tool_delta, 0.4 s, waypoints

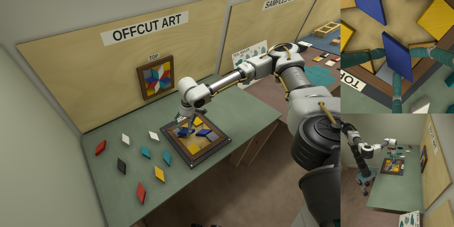R 55 710 538, 0 100 0, -76 0 -65, 42, tips 0 -27 199, 24 14 199, -23 13 199. Base. Camera 788, -4 73 68, 100 5 0

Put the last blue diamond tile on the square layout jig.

R501498512500500500485t500503499i493494498m505501499 B500500500
